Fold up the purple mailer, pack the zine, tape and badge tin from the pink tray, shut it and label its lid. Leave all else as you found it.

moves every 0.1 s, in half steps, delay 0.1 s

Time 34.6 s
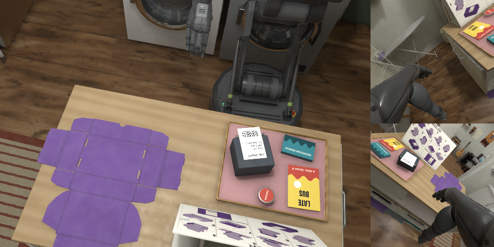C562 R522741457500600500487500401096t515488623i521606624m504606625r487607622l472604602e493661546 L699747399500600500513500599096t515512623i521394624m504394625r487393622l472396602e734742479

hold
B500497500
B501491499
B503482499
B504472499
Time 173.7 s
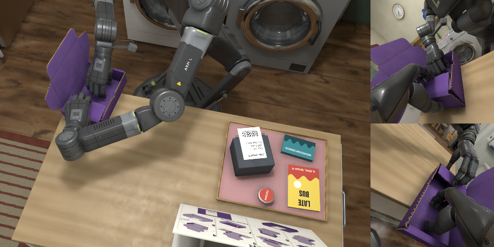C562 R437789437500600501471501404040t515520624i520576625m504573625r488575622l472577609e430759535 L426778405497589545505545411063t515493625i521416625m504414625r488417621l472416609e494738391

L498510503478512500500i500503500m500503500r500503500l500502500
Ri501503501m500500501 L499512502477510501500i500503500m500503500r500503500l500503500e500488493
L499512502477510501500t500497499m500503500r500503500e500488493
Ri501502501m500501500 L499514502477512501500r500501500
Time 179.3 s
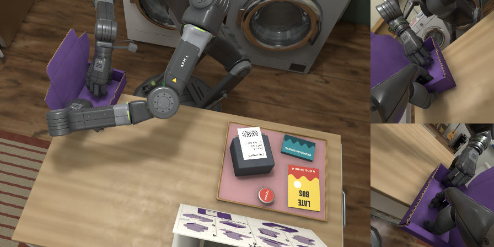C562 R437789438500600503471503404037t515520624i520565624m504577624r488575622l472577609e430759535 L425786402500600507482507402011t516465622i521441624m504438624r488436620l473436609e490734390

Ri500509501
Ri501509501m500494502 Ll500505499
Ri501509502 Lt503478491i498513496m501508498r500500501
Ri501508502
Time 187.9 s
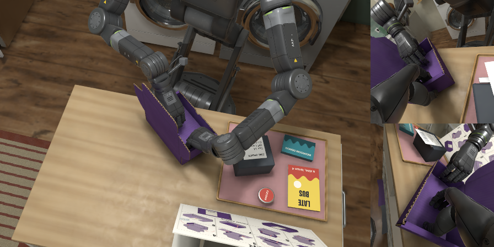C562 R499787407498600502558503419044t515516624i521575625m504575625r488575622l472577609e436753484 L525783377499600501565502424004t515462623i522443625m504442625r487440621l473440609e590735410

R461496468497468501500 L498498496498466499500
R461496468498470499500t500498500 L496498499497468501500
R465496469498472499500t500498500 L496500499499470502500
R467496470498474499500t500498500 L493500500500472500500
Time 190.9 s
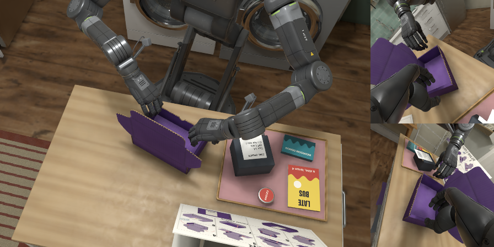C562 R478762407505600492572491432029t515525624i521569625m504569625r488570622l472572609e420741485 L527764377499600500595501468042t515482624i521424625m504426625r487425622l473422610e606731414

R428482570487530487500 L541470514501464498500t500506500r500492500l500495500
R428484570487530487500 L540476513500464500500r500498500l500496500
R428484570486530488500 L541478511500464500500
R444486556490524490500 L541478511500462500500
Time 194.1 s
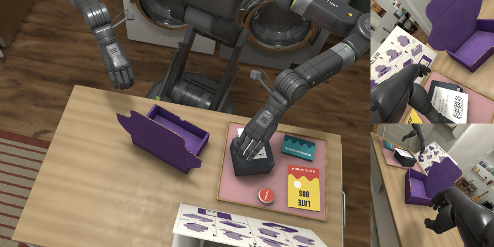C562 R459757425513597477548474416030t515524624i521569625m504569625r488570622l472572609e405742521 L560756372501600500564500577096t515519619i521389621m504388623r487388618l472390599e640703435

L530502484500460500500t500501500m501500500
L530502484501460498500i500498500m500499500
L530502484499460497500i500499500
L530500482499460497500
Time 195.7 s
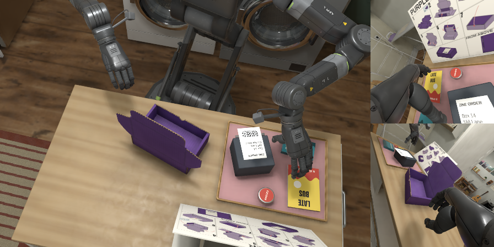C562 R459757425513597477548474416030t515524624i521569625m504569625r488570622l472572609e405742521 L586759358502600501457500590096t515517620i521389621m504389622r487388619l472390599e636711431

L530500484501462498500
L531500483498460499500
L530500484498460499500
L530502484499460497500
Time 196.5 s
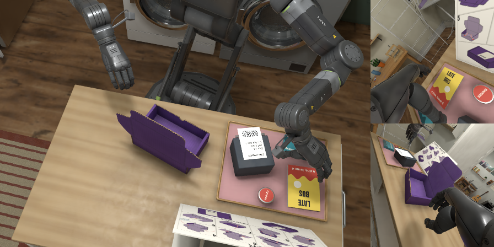C562 R459757425513597477548474416030t515524624i521569625m504569625r488570622l472572609e405742521 L599760351502600503415500553096t515517620i521389621m504389622r487388619l472390599e627721425

L530500484500460500500
L530500484499460497500
L530500484499460497500
L529502486499464497500
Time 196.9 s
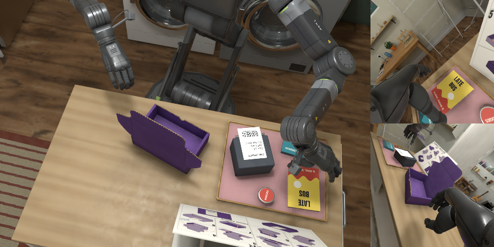C562 R459757425512597477548474416030t515524624i521569625m504569625r488570622l472572609e405742521 L606761348502600503404501527096t515517620i521389621m504389622r487388619l472390599e621724421

L518500491498476499500
hold
hold
hold
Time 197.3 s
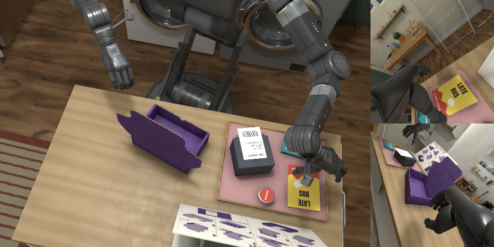C562 R459757425513597477548474416030t515524624i521569625m504569625r488570622l472572609e405742521 L609761346502600503401501513096t515517620i521389621m504389622r487388619l472390599e617725418

hold
hold
L499494504
hold
hold
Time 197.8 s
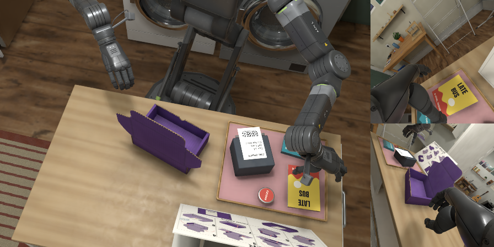C562 R459757425513597477548474416030t515524624i521569625m504569625r488570622l472572609e405742521 L609761346502600503401501513096t515517620i521389621m504389622r487388619l472390599e617725418

hold
L495526494
L490554486501500498500
L490572486
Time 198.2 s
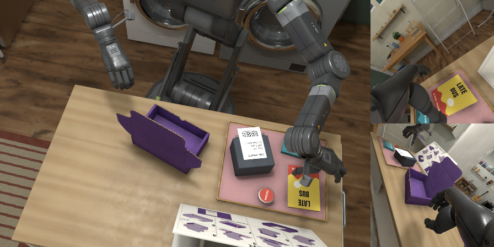C562 R459757425513597477548474416030t515524624i521569625m504569625r488570622l472572609e405742521 L608764345502600503401501513096t515517620i521389621m504389622r487388619l472390599e617725418

L494572491
L498572499e489520505
L498568503
L499552504
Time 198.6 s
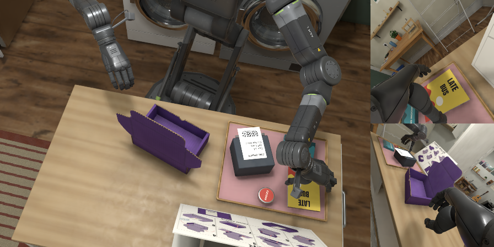C562 R459757425513597477548474416030t515524624i521569625m504569625r488570622l472572609e405742521 L608780343502600504401502513096t515517620i521389621m504389622r487388619l472390599e613730418

L498538503
L499524502
L499522502
L499512502
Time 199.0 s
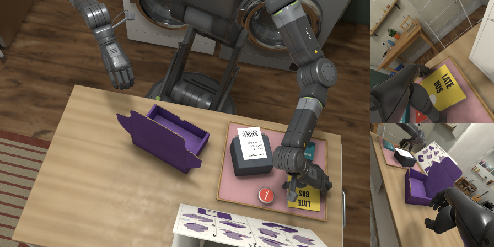C562 R459757425513597477548474416030t515524624i521569625m504569625r488570622l472572609e405742521 L608788343502600503401502513096t515517620i521389621m504389622r487388619l472390599e611733419

L499504502
hold
hold
Lt500495503i500505503m500504503r500504503l501508505
hold
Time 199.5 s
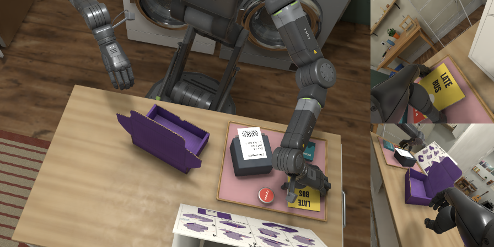C562 R459757425513597477548474416030t515524624i521569625m504569625r488570622l472572609e405742521 L608789343502600503401502513096t515517620i521389621m504389622r487388619l472391599e610734419

Lt500495503i500506503m500505503r500505502
Lt500493502i500501500m500507501r500507501l500502501
Lm500508501
L499502502t500497502i500499500r500505500l499498499
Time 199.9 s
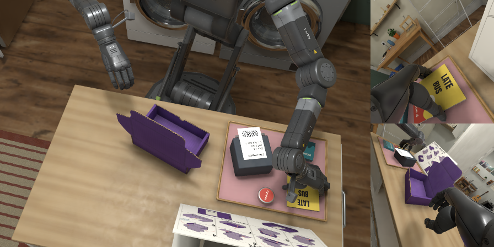C562 R459757425513597477548474416030t515524624i521569625m504569625r488570622l472572609e405742521 L608789343503600503401502513096t515513622i521394624m504393625r487395621l473399604e611734419

Li500499500m500504501r500500501l499496498
Lt500493502m500502500r500501500
Lt500488504i500503501m500503501
Lr500501500
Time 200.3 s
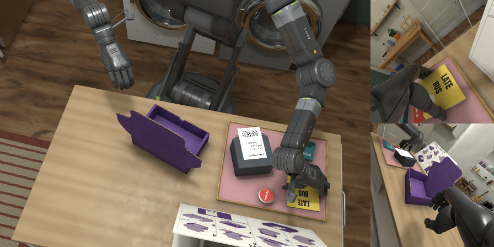C562 R459757425513597477548474416030t515524624i521569625m504569625r488570622l472572609e405742521 L608789343503600503401502513096t515512623i521392623m504394625r487395621l471395602e611734419

Lr500503501l500501500
Lm500505501
L501502503i500503501l500499500
Ll500497498
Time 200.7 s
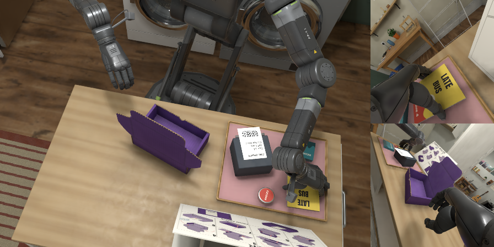C562 R459757425513597477548474416030t515524624i521569625m504569625r488570622l472572609e405742521 L607789343503600503401502513096t515511623i521393624m504393625r487395621l472396602e610734419

hold
hold
hold
hold
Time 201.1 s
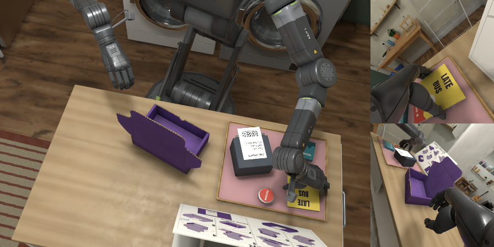C562 R459757425513597477548474416030t515524624i521569625m504569625r488570622l472572609e405742521 L608789343503600503401502513096t515511623i521394624m504394625r487396621l472393600e611734419

L499496502
hold
hold
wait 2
L501490503493500500500
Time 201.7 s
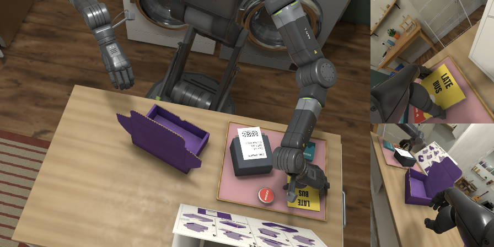C562 R459757425513597477548474416030t515524624i521569625m504569625r488570622l472572609e405742521 L608788343502600503401502513096t515510623i521394624m504394625r487396622l472393600e611734419

L501482506487500501500
L499478504482500502500
L498478499481500504500
L494484481486500503500
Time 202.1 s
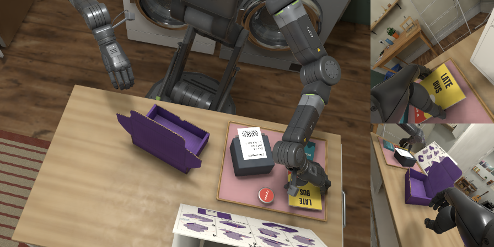C562 R459757425513597477548474416030t515524624i521569625m504569625r488570622l472572609e405742521 L608786343502600494401502513096t515510624i521394624m504394625r487397622l472393600e614734421

L493492464t498491502i500504501m501505500
L488498453t500493502
L490500454t501493501i500503502m500503500
L493502468504500498500t501501499i500507501m500504500r500504500l500504503
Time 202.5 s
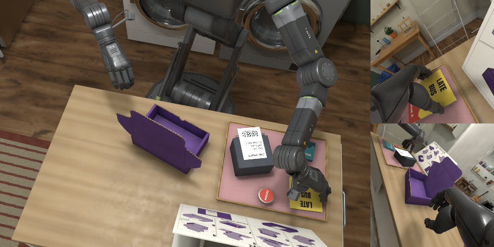C562 R459757425513597477548474416030t515524624i521569625m504569625r488570622l472572609e405742521 L606785336501600490401502513087t514500626i521398625m504399625r487398622l472393600e611734419

Lt500504498i500506500m500505500
Lt500504498i500501499m500505500
L501496503t500499499i500498498m500505500r500504500l501502501
Lt500496500i500502499m500505500l500502501
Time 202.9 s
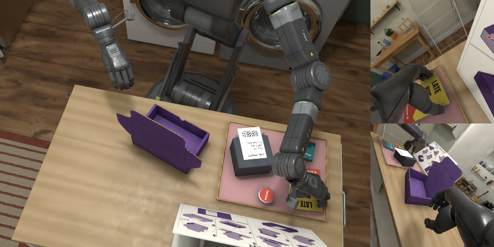C562 R459757425513597477548474416030t515524624i521569625m504569625r488570622l472572609e405742521 L606785333502600492401503513082t515501624i521403626m504405625r487402622l472397603e606733415

Lt500495500i500505500m500505500r500504500
Lt500495500i500505500m500505500r500504500l500499500
L497500498504500501500t500496500i500506500m500505500r500504500l500499500
R496500502 L496502492510500500500t500496500i500505500m500505500r500504500
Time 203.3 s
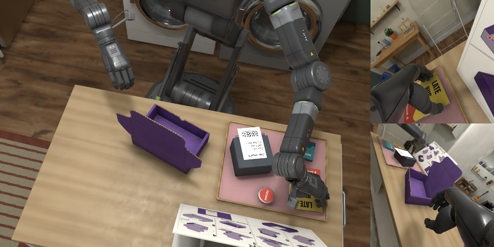C562 R459757425513597477548474416030t515524624i521569625m504569625r488570622l472572609e405742521 L606785333502600492401503513071t515496624i521408625m504411625r487408622l472397603e606733415

L496502492t500496500i500506500m500505500r500504500l500504502
Lt500496500i500506500m500505500r500504500l500501500
Lt500496500i500505500m500505500r500504500
Lt500496500i500505500m500505500r500504500l500497499
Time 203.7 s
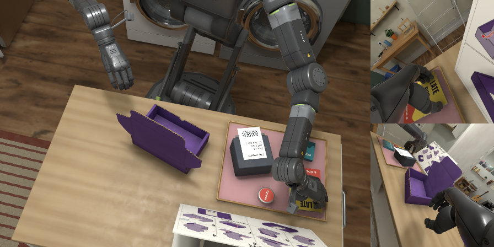C562 R459758425513597477548474416030t515524624i521569625m504569625r488570622l472572609e405742521 L605786332502600497401502513060t515492624i521416625m504417625r488412622l472400604e602732413

Lt500501500i500505500m500505500r500504500l500497499
Li500505500m500505500r500505500
Li500505500m500505500r500505500l500501501
R501498503 L499498502502500501500i500505500m500505500r500505500l500503502
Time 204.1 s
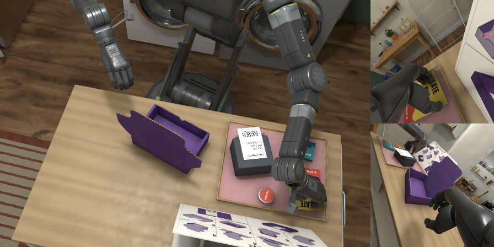C562 R459758425513597477548474416030t515524624i521569625m504569625r488570622l472572609e405742521 L606786332502600496401502513055t515492624i521422625m504423625r488418622l472397603e602732413

Li500505500m500505500r500505500
R501498503 Li500505500m500505500r500505500l500503502
Li500505500m500505500r500506500l500504502
Li500505500m500505500r500506500l500504502
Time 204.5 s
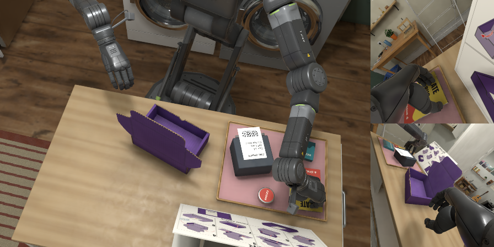C562 R459758425513597477548474416030t515524624i521569625m504569625r488570622l472572609e405742521 L605786332501600497401502513049t515492624i521428625m504428625r488424622l472401605e602732413

Li500505500m500505500r500506500
Li501505500m500505500r500506500l501504502
Lt500495500i501487500m500485500r500489500l500510503
Lt500501500i500480500m500481500l500506502
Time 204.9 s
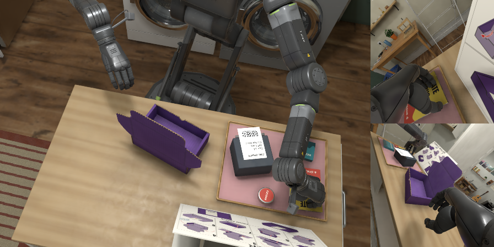C562 R459758425513597477548474416030t515524624i521569625m504569625r488570622l472572609e405742521 L605786332501600497401502513043t515492624i521434625m504434625r488432622l472406608e602732413

Lt500507500i500477500m500472499r500480500l500497499
Lt500515500i500481500m499470497r500483500l501492497
Lt500516499i500483499m499468495r500479499l500488495
Lt500517497i500483497m500483498r500483498l500490495
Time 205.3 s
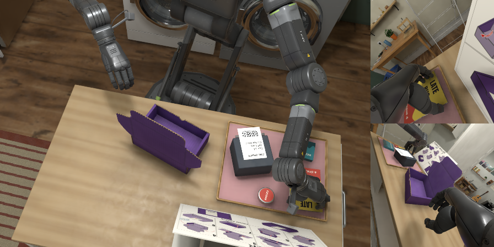C562 R459758425513597477548474416030t515524624i521569625m504569625r488570622l472572609e405742521 L605786332501600497401502513085t515502625i521405626m504398624r488407623l473405607e602732413

Lt500513496i500487496r500484496l499486492
Lm500502501l499491495
Ll500496497
Ll500499499
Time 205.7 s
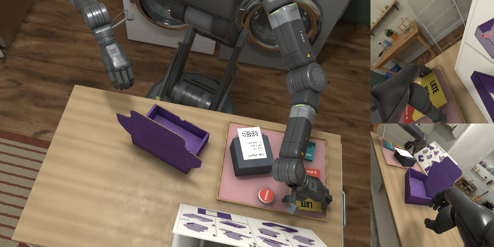C562 R459758425513597477548474416030t515524624i521569625m504569625r488570622l472572609e405742521 L605786332501600497401502513096t515517621i521390622m504387623r487389619l472392600e602732413

L499498502501500498500m500501500
L500500500506500499500
L498502499508500498500
hold
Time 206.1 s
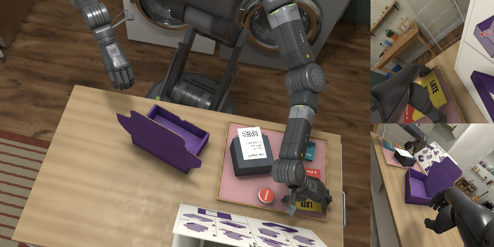C562 R459758425513597477548474416030t515524624i521569625m504569625r488570622l472572609e405742521 L606787332502600500401502513096t515517620i521389622m504389623r487388618l472391599e600732412

hold
hold
L505492525501500503500
L512488547503498507500
